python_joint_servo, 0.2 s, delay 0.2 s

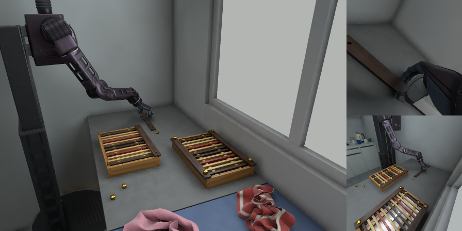R joints 22 -1 -38 57 -18 -51 56, 518 -15 14, 0 0 -100, 99 -16 0, 26, tips 12 19 105, 20 57 105, 5 57 105, -8 34 50, -17 32 45. Torso joints 850. Base. Camera -52 -1330 614, 47 80 -38, 86 -51 -1
arm.servo_j([0.392, -0.020, -0.655, 0.986, -0.313, -0.886, 0.985])
arm.gripper.move(0.026)
arm.move_thumb(0.012, 0.019, 0.105)
arm.move_index(0.020, 0.057, 0.105)
arm.move_middle(0.005, 0.057, 0.105)
arm.move_ring(-0.008, 0.034, 0.050)
arm.move_little(-0.017, 0.032, 0.045)
torso.move(0.850)
base.move(0.000, 0.000, 0.000)

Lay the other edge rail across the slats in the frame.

arm.servo_j([0.369, 0.031, -0.677, 1.167, -0.259, -1.014, 0.949])
arm.gripper.move(0.011)
arm.move_thumb(0.014, 0.032, 0.102)
arm.move_index(0.019, 0.049, 0.104)
arm.move_middle(0.005, 0.052, 0.103)
arm.move_ring(-0.009, 0.034, 0.050)
